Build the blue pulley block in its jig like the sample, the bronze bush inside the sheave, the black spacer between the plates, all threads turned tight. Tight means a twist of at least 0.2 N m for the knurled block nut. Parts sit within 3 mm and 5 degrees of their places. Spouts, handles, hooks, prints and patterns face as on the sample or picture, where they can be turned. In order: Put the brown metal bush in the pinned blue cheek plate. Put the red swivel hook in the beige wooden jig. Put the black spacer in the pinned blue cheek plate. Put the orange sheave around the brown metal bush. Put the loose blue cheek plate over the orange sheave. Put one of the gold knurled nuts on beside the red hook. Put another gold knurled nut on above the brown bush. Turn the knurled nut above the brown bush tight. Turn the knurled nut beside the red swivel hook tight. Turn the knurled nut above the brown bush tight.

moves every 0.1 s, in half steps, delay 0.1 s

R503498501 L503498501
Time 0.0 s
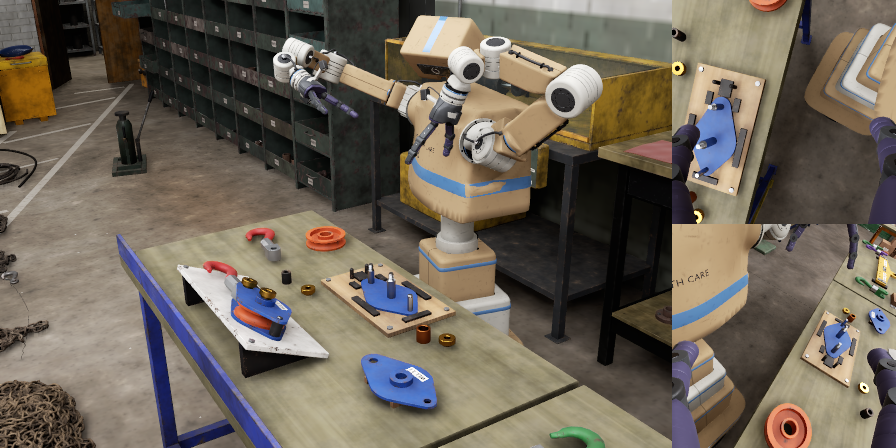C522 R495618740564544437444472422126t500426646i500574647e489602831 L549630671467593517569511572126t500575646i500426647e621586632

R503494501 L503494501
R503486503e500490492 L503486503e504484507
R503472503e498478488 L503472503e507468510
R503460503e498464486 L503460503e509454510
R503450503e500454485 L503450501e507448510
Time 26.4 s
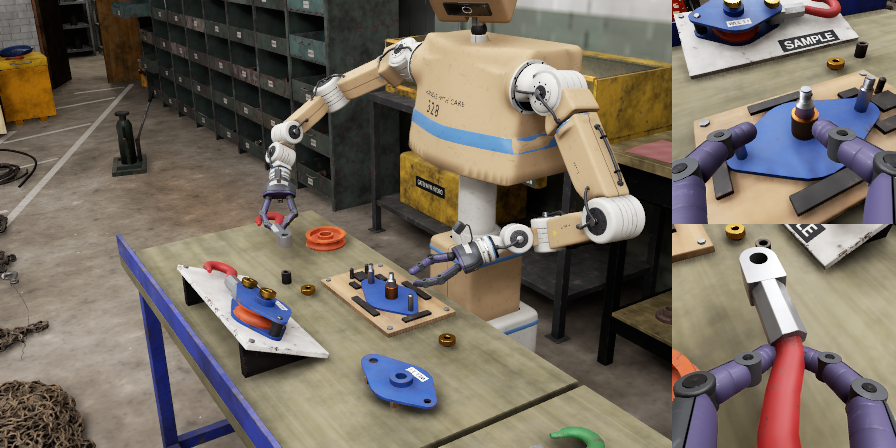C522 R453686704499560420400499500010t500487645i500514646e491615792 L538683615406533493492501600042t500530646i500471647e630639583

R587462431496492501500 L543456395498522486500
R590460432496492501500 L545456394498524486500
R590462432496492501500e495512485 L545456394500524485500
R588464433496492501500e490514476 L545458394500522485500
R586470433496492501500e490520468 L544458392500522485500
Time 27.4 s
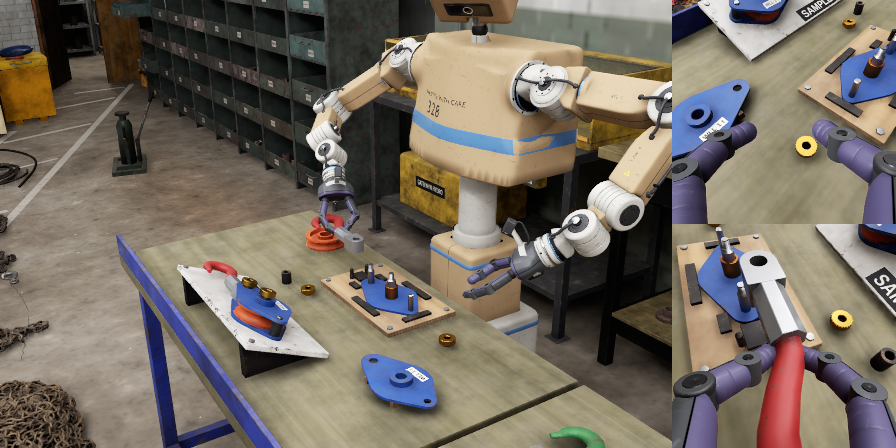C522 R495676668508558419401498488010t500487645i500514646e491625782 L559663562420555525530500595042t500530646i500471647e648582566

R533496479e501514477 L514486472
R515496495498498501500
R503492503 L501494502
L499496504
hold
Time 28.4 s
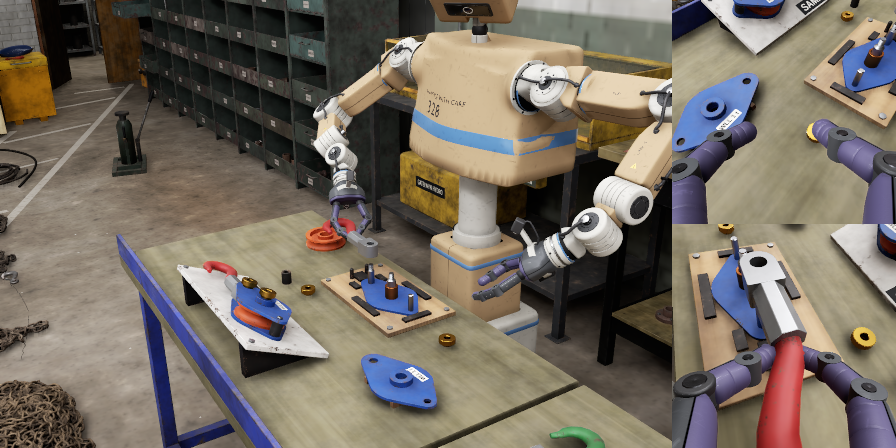C522 R501676663509558419401497487010t500487645i500514646e491628776 L561661556423557528534499594042t500530646i500471647e649581567

hold
hold
R501494504
R501506504500500500500
R501518502
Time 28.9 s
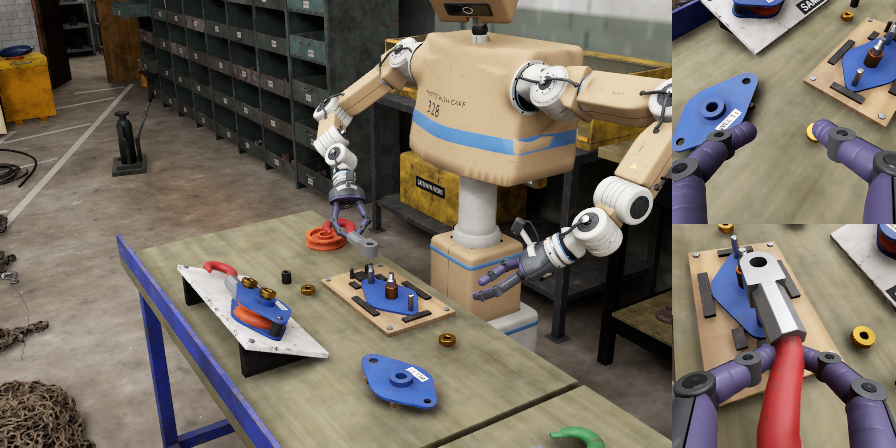C522 R501677664509558419401497487010t500487645i500514646e491628776 L561661557423557528534499594042t500530646i500471647e649581567

R501528504502500499500
R501530504
R501528504
R501522504
R499518504t500529483i500459472
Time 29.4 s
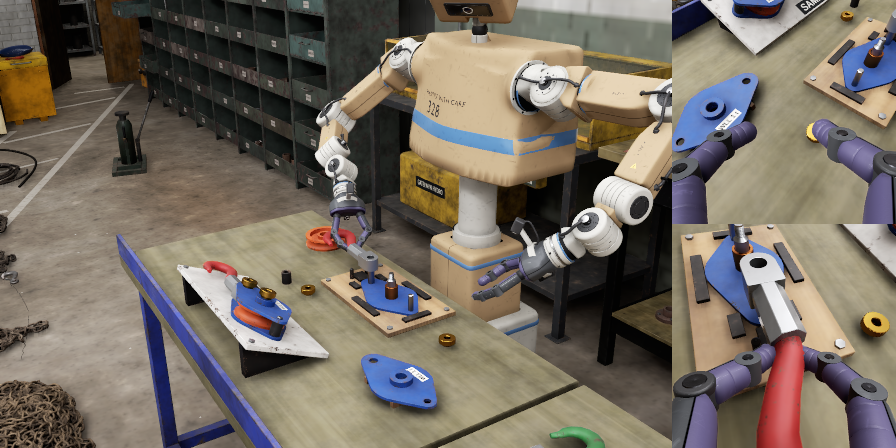C522 R501685663509559420401498487010t500487645i500514646e493632775 L561661557423557528534499594042t500530646i500471647e649581567

R501514504
R501506504
R501498504
hold
hold
hold
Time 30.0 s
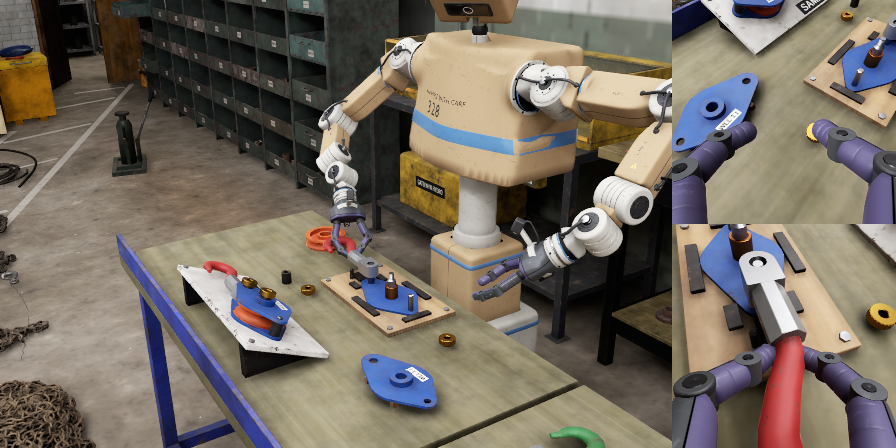C522 R501689663509559420401498487010t500487645i500514646e495634774 L561661557423557528534499594042t500530646i500471647e649581567

R501502504
R501512504
R501518504500500500500 L501496504499502498500
R499518504
R501516504
R501512504
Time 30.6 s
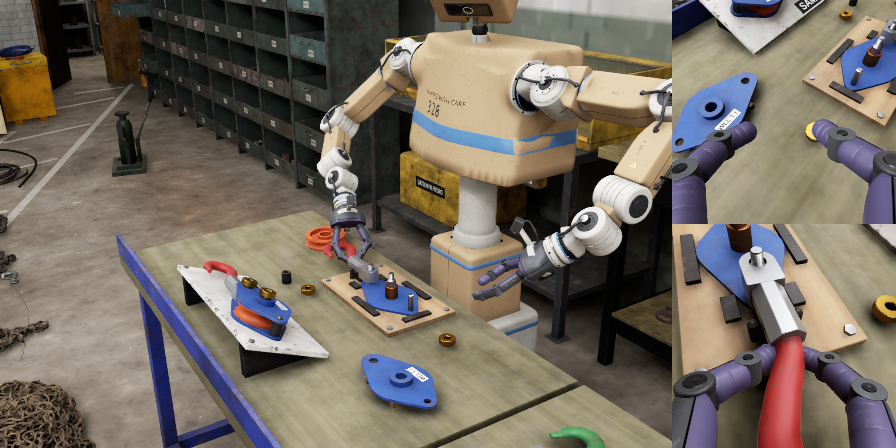C522 R501693663509559420401498487010t500487645i500514646e496635774 L561661557423558529535499594042t500530646i500471647e649581567

R501502504500500500500
hold
hold
R501500504t500522488i500467481 L490500514t500499500i500502499
R501498504t500508497i500488495 L477504526i500501500
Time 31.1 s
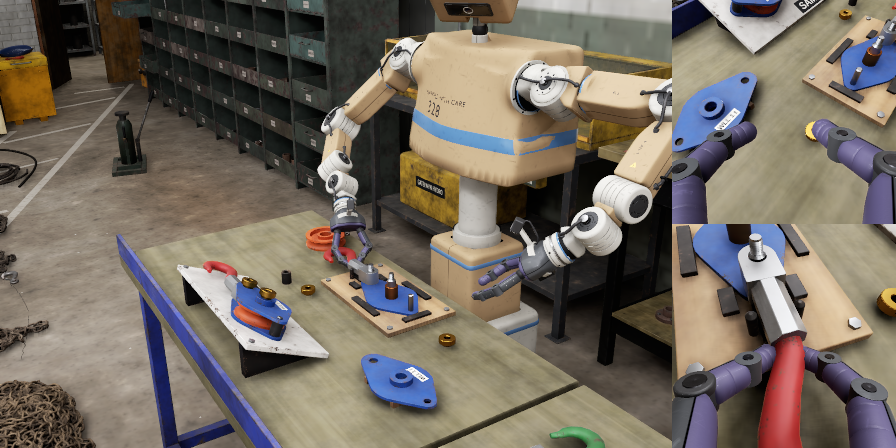C522 R501696663510559420401498487009t500487645i500514646e496636773 L561661557423558529535499594042t500530646i500471647e649581567

R500488513t500499500i500501500 L456510547
R498476526t500497500i500503500 L438514563i500499500
R495458544t500496500i500504500 L425518576
R490450564501504502500t500492500i500508500 L420518581
R484458583500516500500i500506500 L421520583
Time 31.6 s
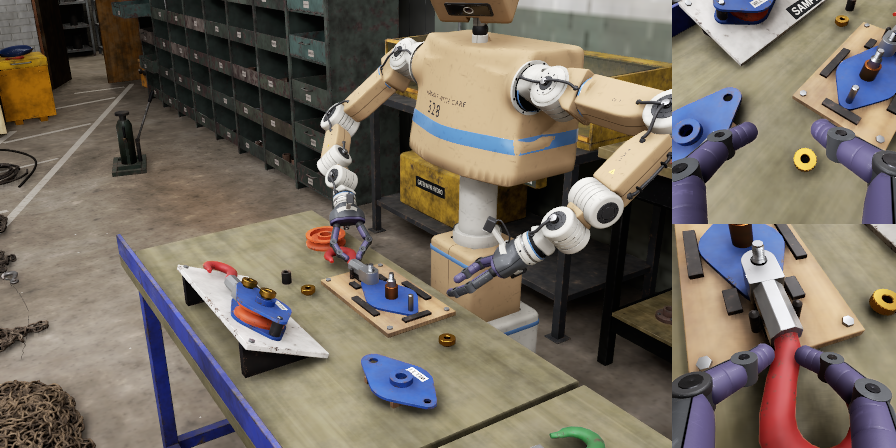C522 R501691667509559420401498487016t500484645i500517646e496633778 L548665569423558529535499594041t500529646i500472646e644587564

R476474599501528497500i500504500 L420520586
R472490607501534497500 L419520584
R470498606499538498500 L420520581
R469500608500540500500e536446575 L419522584e424570498
R469500610500542500500 L419520582e418566505
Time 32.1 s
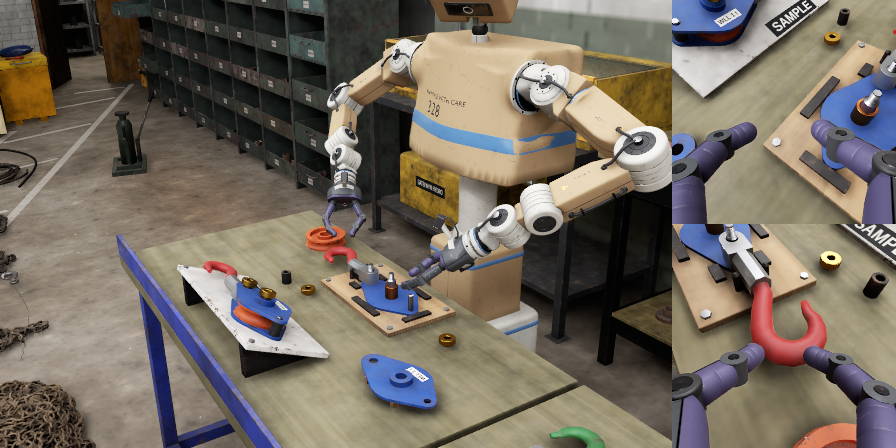C522 R495685688494560420400499506029t500477646i500523646e502622799 L530670588423557529535499594041t500529646i500471646e631604562

R469500604500540500500 L420520579498502501500e416564512
R473502594499536498500 L420522581e412564519
R480502571500528500500 L420522581e408560528
R487500546500518500500 L420520581e409556537
R494498523 L420520581e409550543
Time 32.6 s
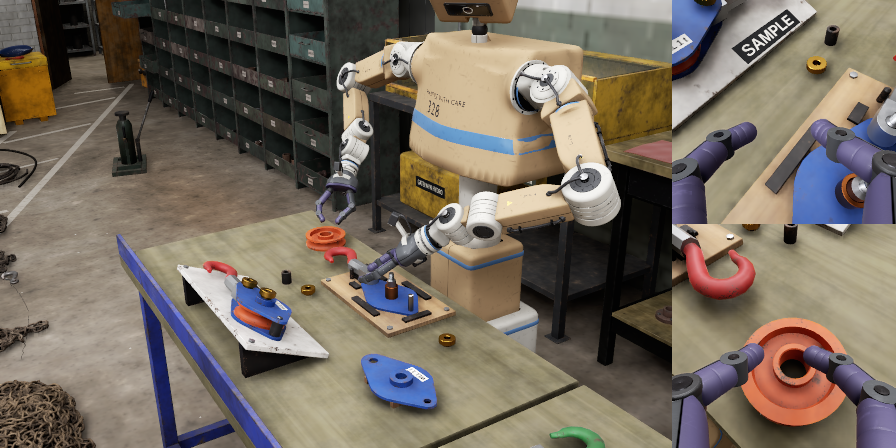C522 R486686716468561427409500541029t500477646i500523646e509610812 L507677611424557530536500593041t500529646i500471646e609620566

L422520581e410546549
L422520579e413538556
L422520579e413534565
L422520579501500502500e415526570
L424522578e417520576
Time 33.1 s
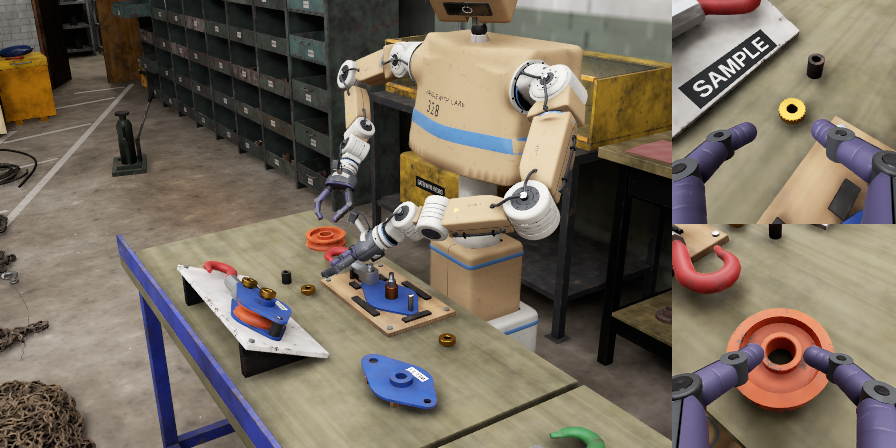C522 R485686719465561429410500544029t500477646i500523646e509608813 L486683632424558530536500593041t500529646i500471646e586632579

L425520576
L431518569500500500500
L451510551
L468506533
L487502512
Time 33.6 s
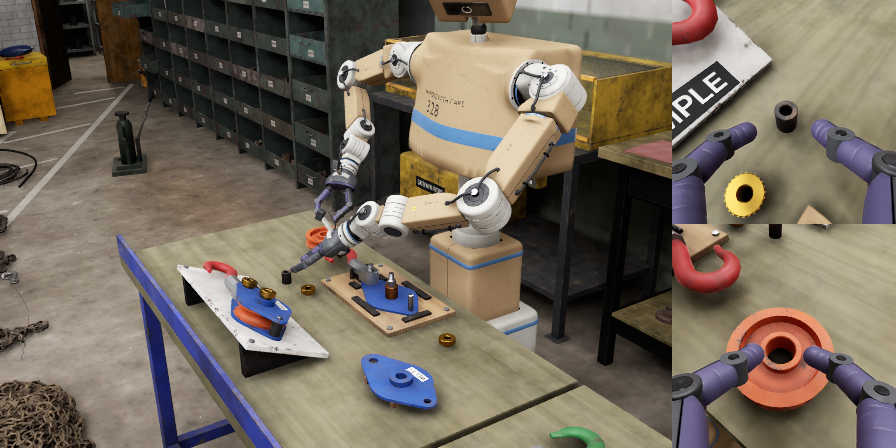C522 R485686719465561429410500544029t500477646i500523646e509608813 L468688650424557530537499593041t500529646i500471646e568635599

hold
hold
hold
hold
hold
R504498499 L503496497
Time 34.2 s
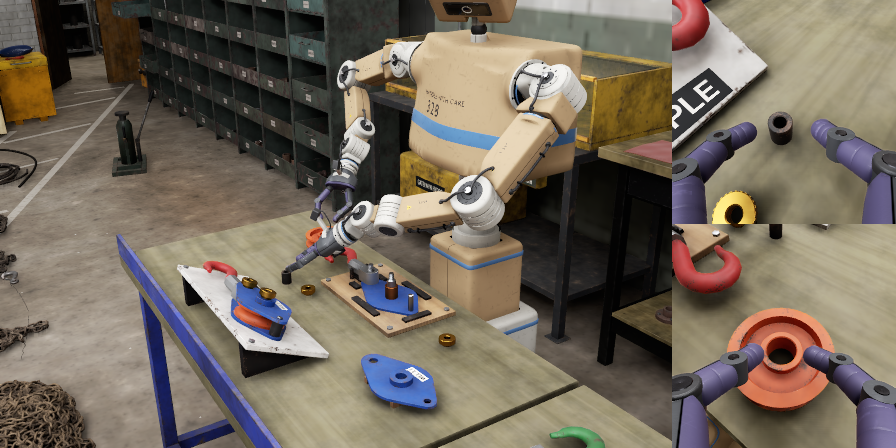C522 R485686719465561428410500544029t500477646i500523646e509608813 L466689652424557530536500593041t500529646i500471646e567635601

R505498496 L503496495
R505498496500502500500 L503496495
R504496499
hold
hold
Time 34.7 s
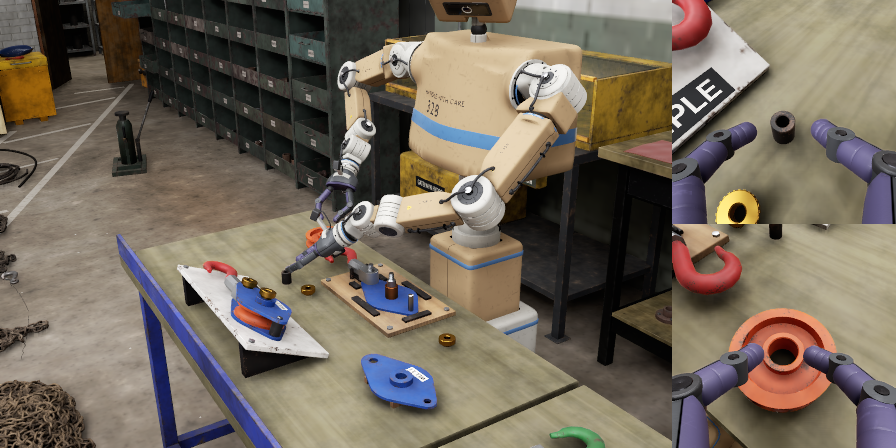C522 R486686718465561429410500544029t500477646i500523646e510609812 L466689651424557530536500593041t500529646i500471646e567635601

L498506501
L492516502
L485526505
L481530508
L483528507
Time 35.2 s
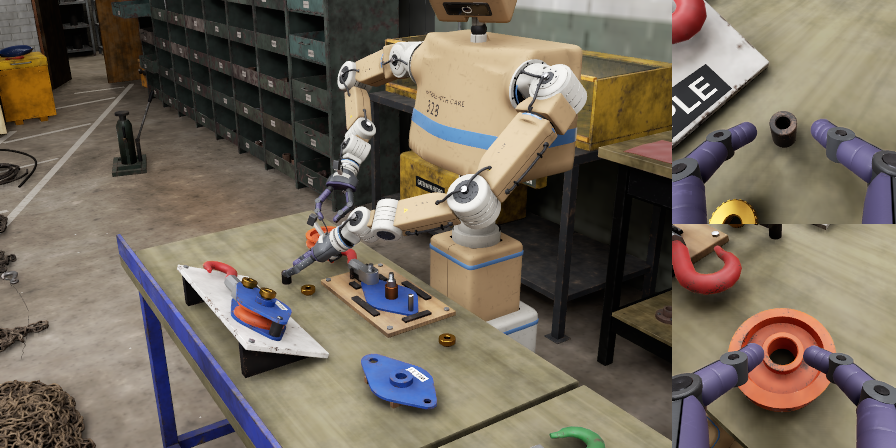C522 R486686718465561429410500544029t500477646i500523646e510609813 L463693652424557530536499593041t500529646i500471646e565635604

L487522506
L494510502
hold
hold
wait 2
Lt500496500i500505500
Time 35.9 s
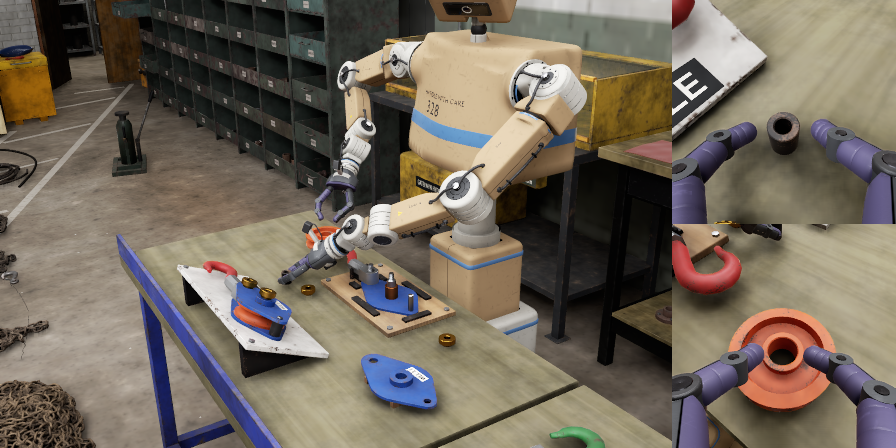C522 R486686718465561429410500544029t500477646i500523646e509609813 L460697653424557530536500593041t500529646i500471646e562636611

hold
Lt500495500
Lt500496500i500505500
Lt500496500i500504500
Lt500496500i500504500
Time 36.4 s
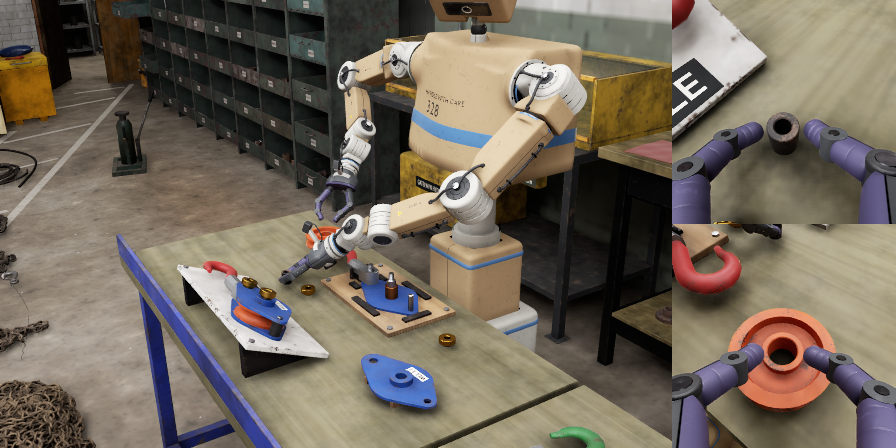C522 R486686718465561429410500544029t500477646i500523646e510609813 L460697653424557530536500593029t500523646i500477646e562636611

Lt500496500i500504500
Lt500496500i500504500
Lt500496500i500504500
Lt500497499i500505498
Lt500491497i500514495
Lt500485494i500523490
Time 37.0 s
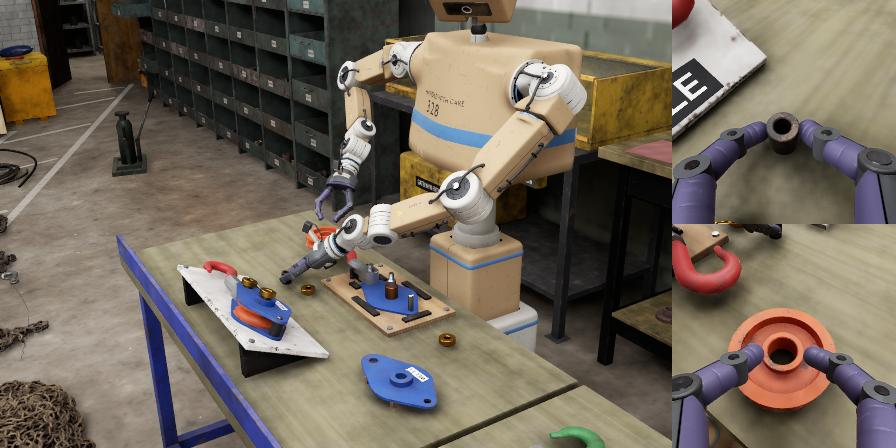C522 R486686718465561429410500544029t500477646i500523646e509609813 L460697653424557530536500593020t500518646i500481646e562636611

L502488499t500484493i500524489
L502474499498500501500t500483492i500525489e495490485
L513456494e504488465
L530442482498496501500t500483493e520492443
L553442467500494500500
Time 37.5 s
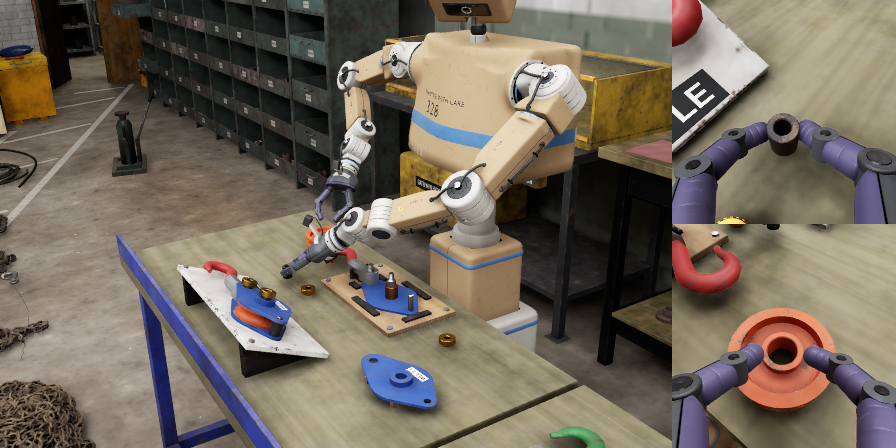C522 R485686718465561429410500544029t500477646i500523646e509609813 L462692653424558529536501593018t500517645i500483646e563634607

L577460451500492500500
L594476439500490500500
L598482438501490502500e584504428
L598482438501490502500e584494432
L598482438502490499500
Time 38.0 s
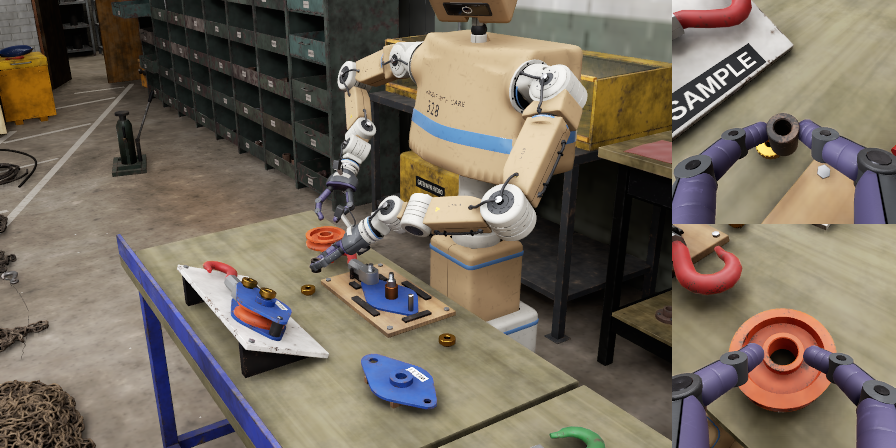C522 R486686718465561429410500544029t500477646i500523646e509609813 L480684641421557523529501596018t500517645i500483646e579636588

L600484438502490499500
L598484438500490500500
L597484436500490500500
L596486437500490500500e592466459
L593490442501490502500e588462466
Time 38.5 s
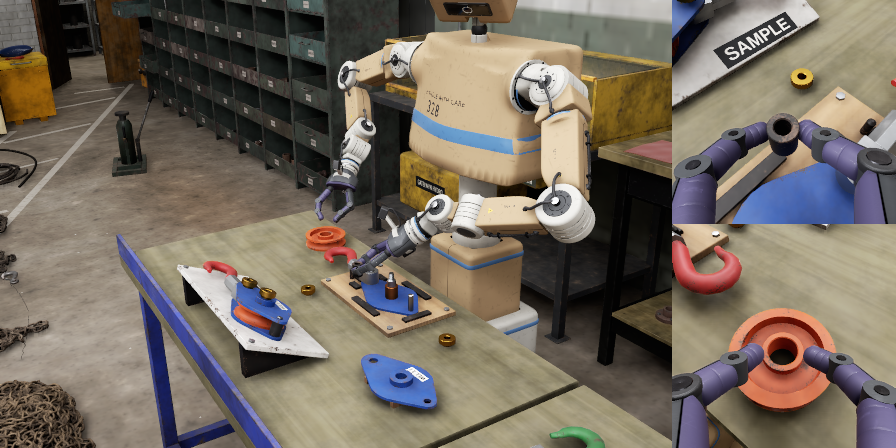C522 R486686718465561429410500544029t500477646i500523646e509609813 L506680623420558516520500598018t500517645i500483646e603632574

L589496443501490502500
L584500447500492500500
L580502448500492500500
L569502458500492500500
L551502469
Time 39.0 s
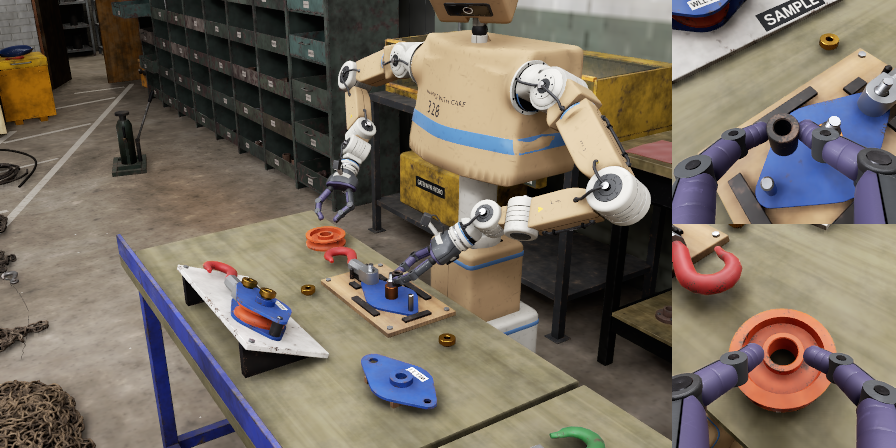C522 R486686718465561429410500544029t500477646i500523646e509609813 L527679609419557510512500599018t500517645i500483646e625621567

L532500482498496501500
hold
L504498499
hold
hold
hold
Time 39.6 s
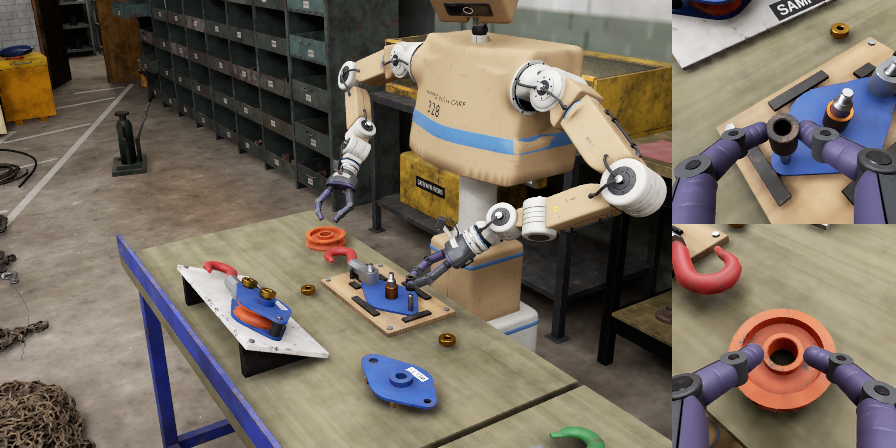C522 R486686718465561429410500544029t500477646i500523646e509609813 L533680605418557507510501600018t500517645i500483646e631617566

hold
hold
L501498504
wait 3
Rt500487500i500513500 L502500499
Rt500476500i500525500 L501508497
Rt500466500i500534500 L501514497
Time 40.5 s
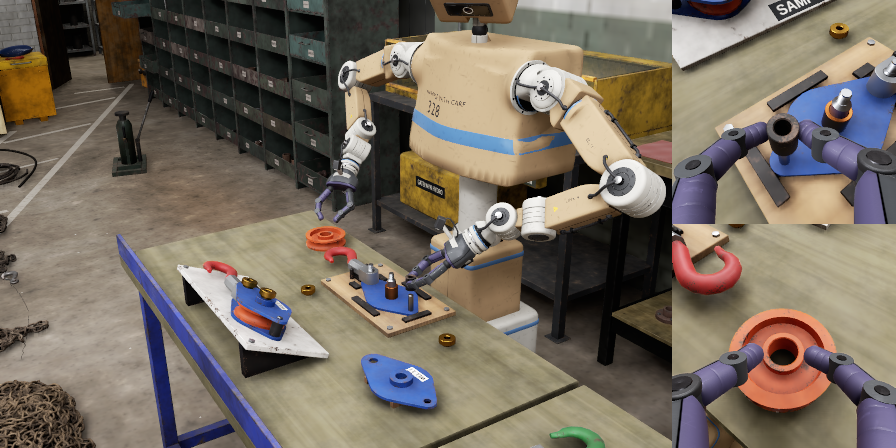C522 R486686718465561429410500544030t500476646i500523646e509609813 L533680605418557507510501600018t500517645i500483646e631618567

Rt500464500i500538500 L502516499
Rt500474501i500529500 L502516499
Rt500486500i500518499 L503516501
R499504498t500493499 L502518499
R498514492 L502524499
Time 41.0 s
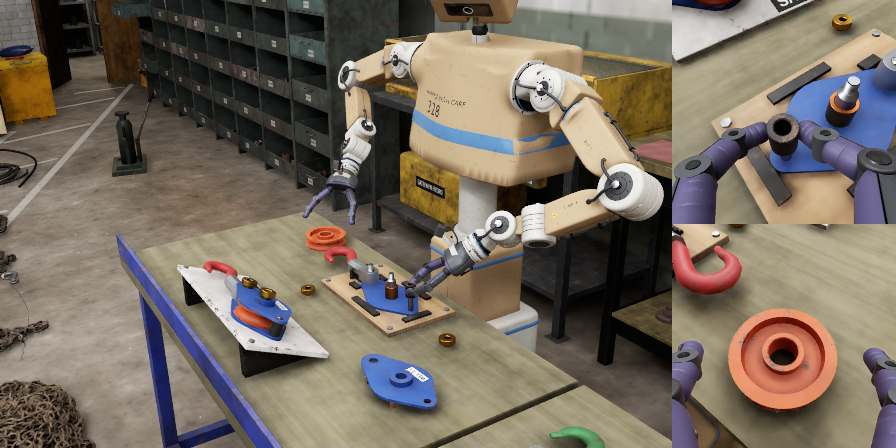C522 R486686718465561429410500544126t500428647i500572647e509609813 L532685605418557507510501600018t500517645i500483646e630620568

R493526485t500499500 L503526501
R492536481500498500500 L503524501
R492536481t500501500 L502520499
R493530483 L502516499
R496520489 L503510501
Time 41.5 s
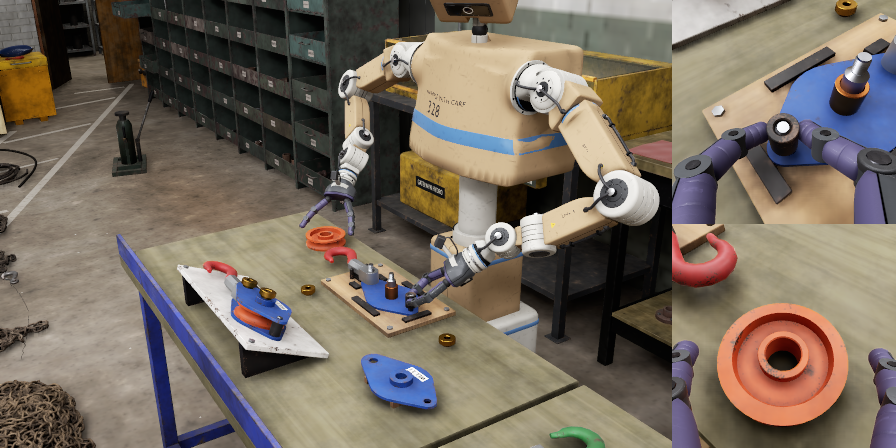C522 R484693715465561428410500543126t500426646i500575647e509616809 L532691605418557507510501600018t500517645i500483646e629624569

R501508496 L503504501
hold
hold
Rt500505500i500494500 Lt500487495i500519492
Lt500496499i500507498
R501498502t500505500 Lt500501500i500499500
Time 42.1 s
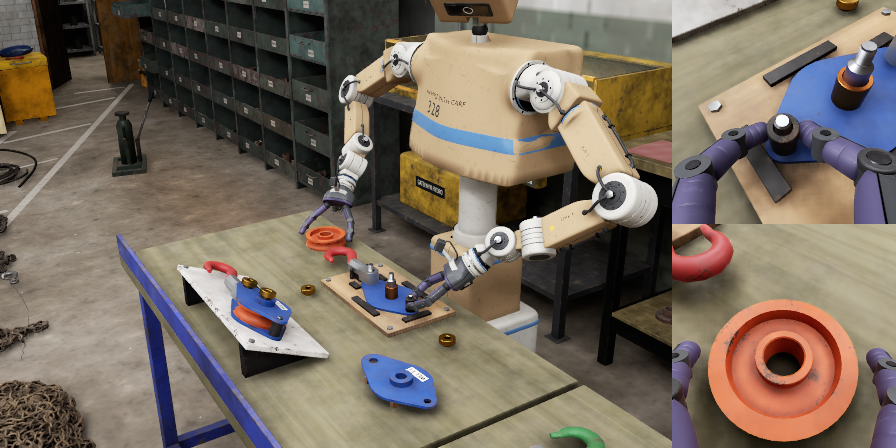C522 R483696713465561428410500544126t500427646i500573647e510619808 L532693605418557507510501600018t500517646i500483646e629625570

Rt500504500i500496500 Lt500503500i500497500
Ri500496500 Lt500505500i500495500
Rt500503500i500496500 L502498499t500518500i500483500
Rt500503500i500497500 Lt500519500i500482500
Ri500497500 Lt500514500i500486500
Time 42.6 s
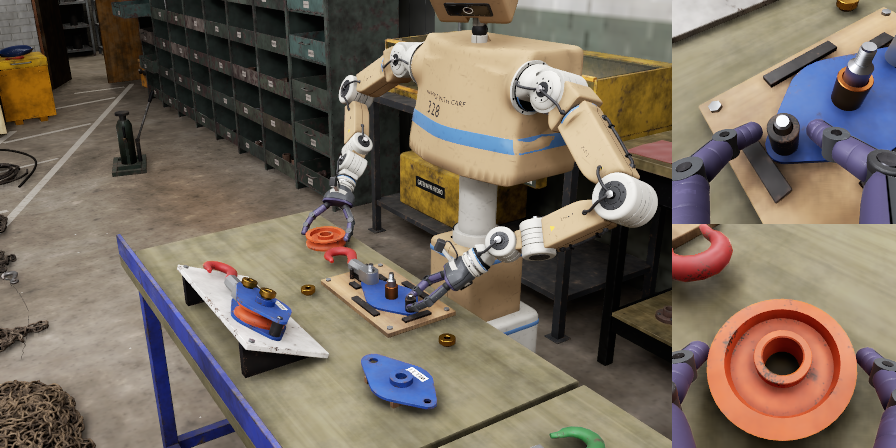C522 R483696713465561428410500544114t500434646i500565647e510619808 L532693605418557507510501600033t500526646i500476646e629625570

Rt500503500i500497500 Lt500505500
Rt500503500i500497500
Rt500503500i500497500
Rt500498500i500497500
Rt500511502i500482502
Rt500526501i500462499
R504494501t500538499i500446493 L504496501
R504480501i500446492 L511488501
R504462499t500538497i500445490 L521478500
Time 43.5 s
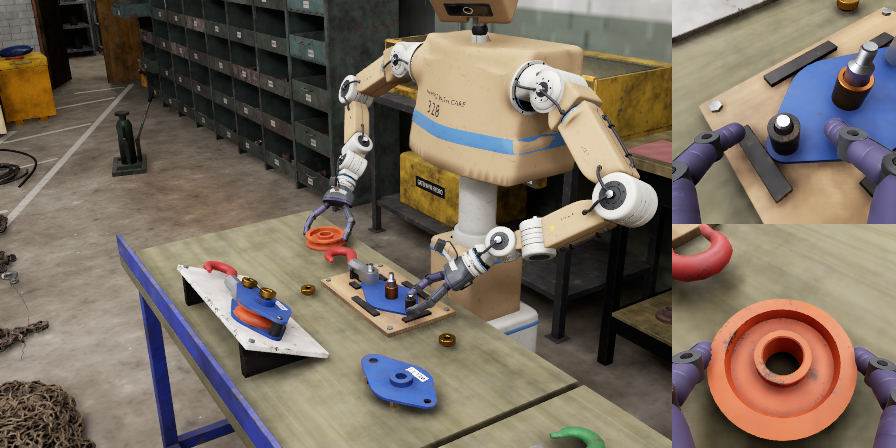C522 R483696713465561429410500544102t500440647i500559647e510619808 L533693605418557507510501600060t500539646i500462646e629624570

R502434493 L536462495
R510416484 L544452486
R522420456498496501500 L533458458500494500500
R536440426498490501500 L514476429502488499500
R541456410498486501500 L494490408503486501500
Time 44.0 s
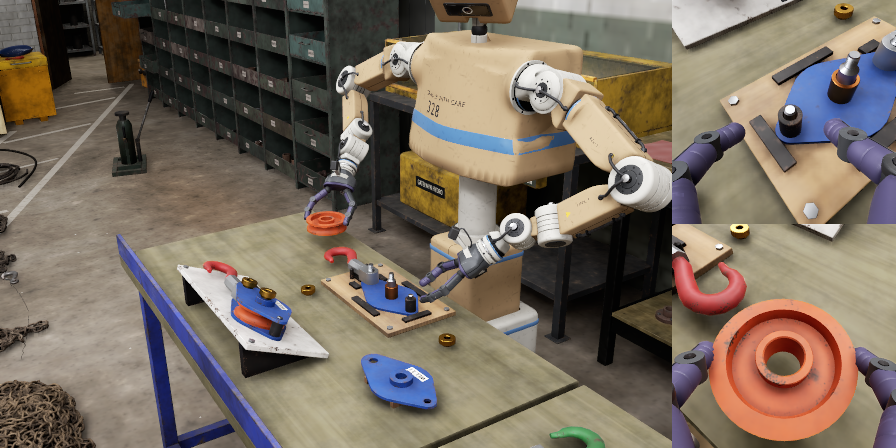C522 R485683710466561428410500543101t500441647i500559647e508613810 L540684601419558506508501600060t500539646i500462646e636615567

R542462405498486501500 L483500397500484500500
R543466403498486501500 L479504393500484500500
R547466402498486501500e471558421 L479504393500482500500
R546470404498486501500e468550411 L480504395500482500500
R544474407498486501500e470542404 L478504396499482498500
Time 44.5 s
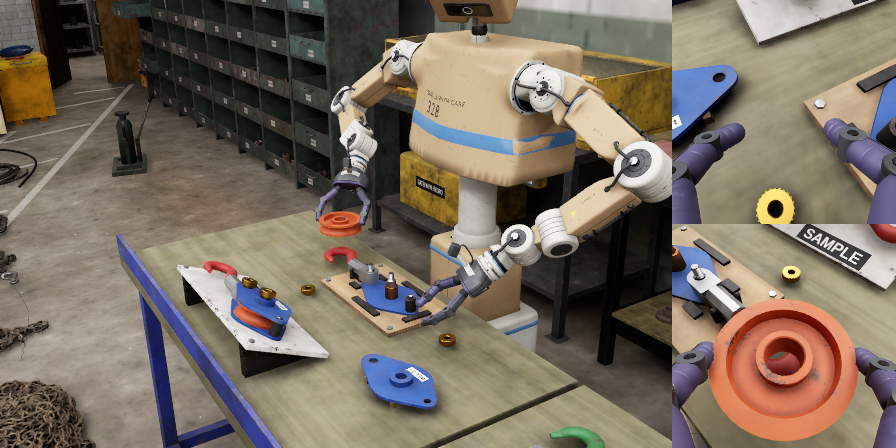C522 R495675685474560425405500532101t500441647i500559647e503628796 L536685575418558496495500600060t500539646i500462646e635609564

R543480409500486500500 L478502396499482498500
R545484409499486498500 L479502398501482497500
R542490414499488498500 L479504406501484497500
R541494416498488501500 L482502415499486498500
R540496419498488501500 L487500439498488501500
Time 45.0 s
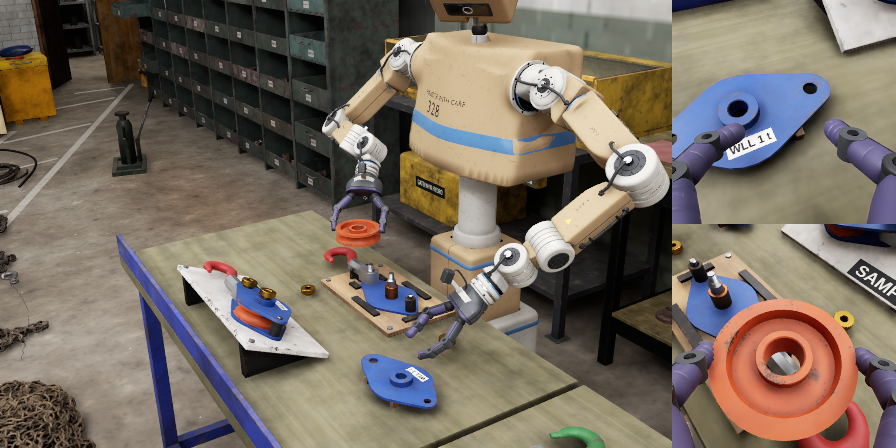C522 R506671660483560422402500521101t500441647i500559647e497638771 L530686548421559484480499598060t500539646i500462646e630610563

R540498419500486500500e500510406 L493498463498492501500
R540498419500488500500e503504407 L497498484
R540498419497488499500e508500410
R540498419497488499500
R536496422500488500500
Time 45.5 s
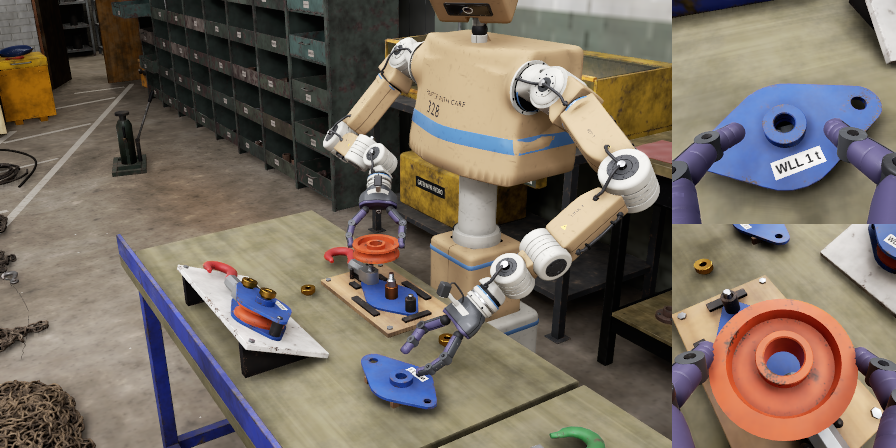C522 R516672637491560421401500511101t500441647i500559647e498641747 L527687538422559480474499597060t500539646i500462646e627612563

R530494436500490500500
R520494458498494501500
R511496482
hold
hold
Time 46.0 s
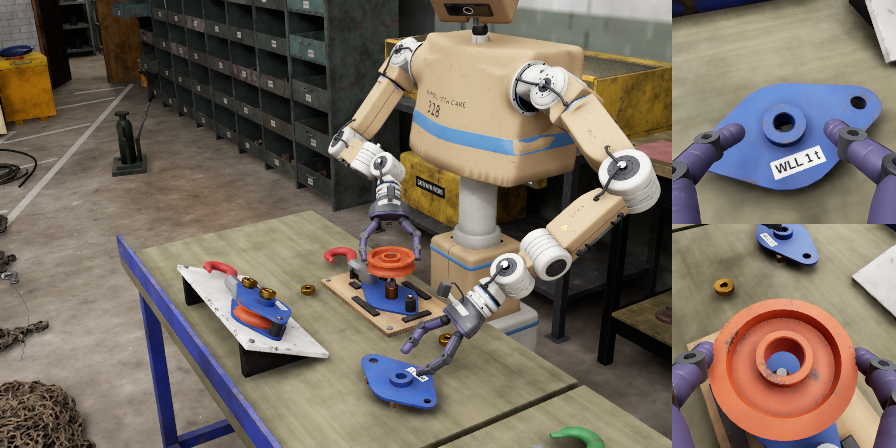C522 R522673622497560420400500503101t500441647i500559647e502641733 L527687538422559479474499597060t500539646i500462646e627612563

hold
hold
hold
R499492504
R500492506 L499494504
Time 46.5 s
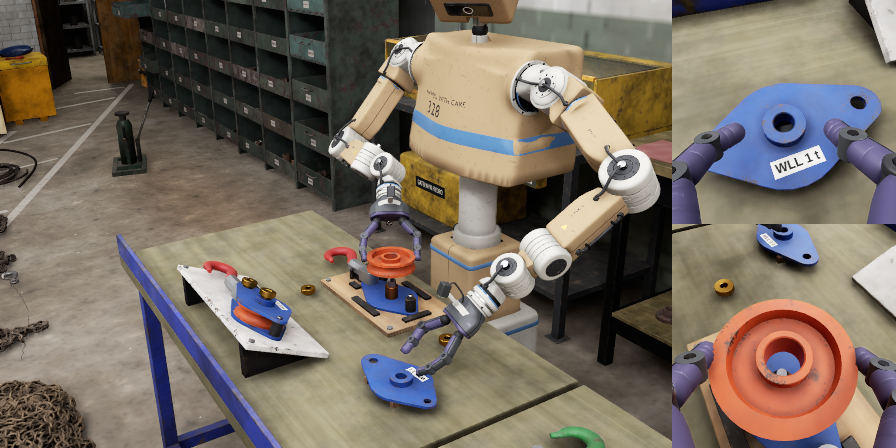C522 R522673622497560420400500504101t500441647i500559647e502641733 L527687538422559479474500597060t500539646i500462646e627612563

R500494506500500500500
hold
hold
hold
R501498504502500499500 L499502503
R503508501504500499500 L494510502
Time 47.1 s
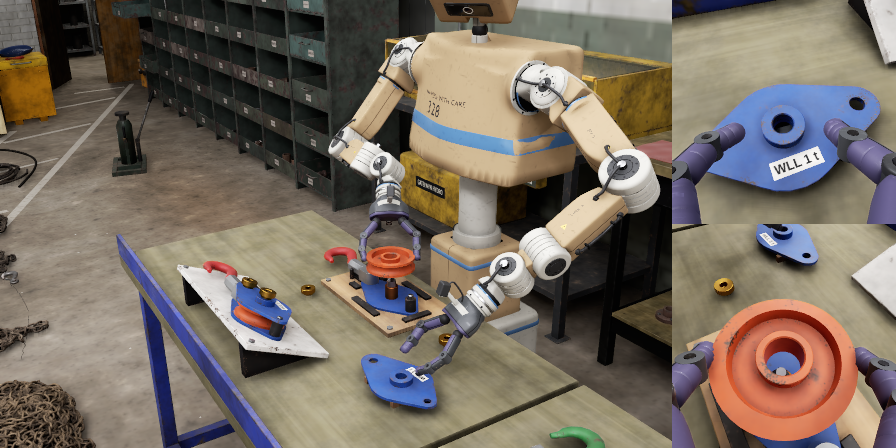C522 R522673623497560420400500504101t500441647i500559647e502641733 L527687538422559479474500597060t500539646i500462646e627612563

R503522501 L487520500
R503534503 L483528499499498498500
R502538506 L480530498
R502532506 L483524499
R501530504500500500500 L489514499
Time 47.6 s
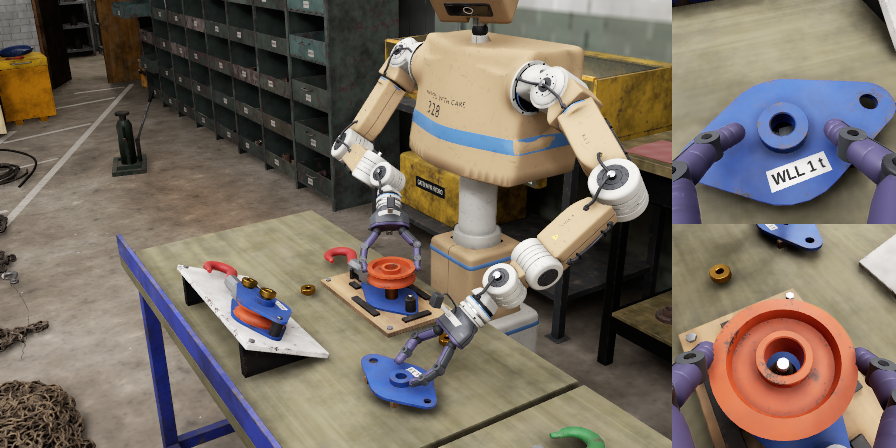C522 R522680622497562421400500504101t500441647i500559647e504642733 L524692538422560479474500596060t500539646i500462646e622617565

R503534503
R503534503 L501500504500500500500
R501526504
R499518504 Li500499501
hold
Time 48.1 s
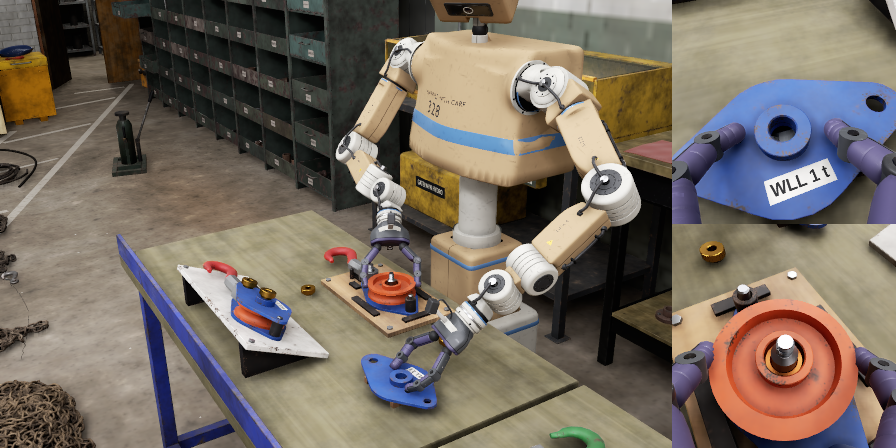C522 R522690622497562422400500503101t500441647i500559647e507645734 L522695537422559479473500596060t500539646i500462646e620619565

hold
hold
R501496502t500519501i500471500 Lt500495500i500505500
Rt500501500i500500501 L499500504
R501496504t500498500i500502500 Lt500495500
Rt500496500i500504500 Lt500495500i500505500
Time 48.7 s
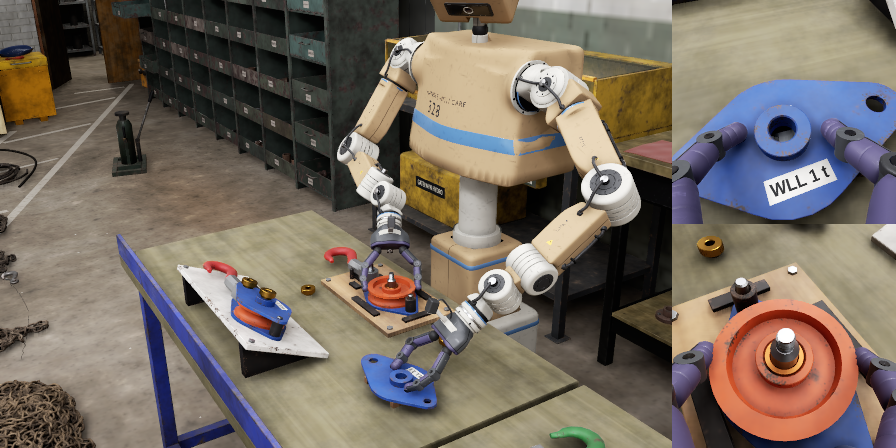C522 R522692622497562422400500503105t500440646i500561647e507645733 L522695537422559478473500596055t500536646i500464647e620619565

Rt500491500i500507500 Lt500495500i500505500
Ri500508500 Lt500495500i500505500
Rt500496500i500503500 Lt500494500i500505500
Rt500501500 Lt500494500i500505500
Lt500494500i500505500
